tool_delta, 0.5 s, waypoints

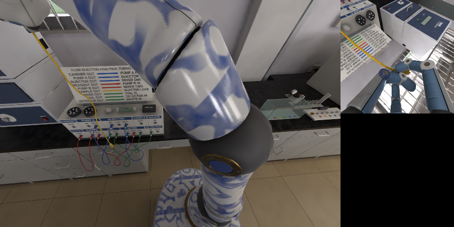R -334 60 339, -67 48 56, -36 -88 31, 13, tips 0 28 103, 8 0 127, -8 0 127. Base. Head -5 47. Camera 748, 0 73 68, 100 0 0

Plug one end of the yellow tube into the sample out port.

R501500500500500500499t500500500i484500488m516500489 B499459500
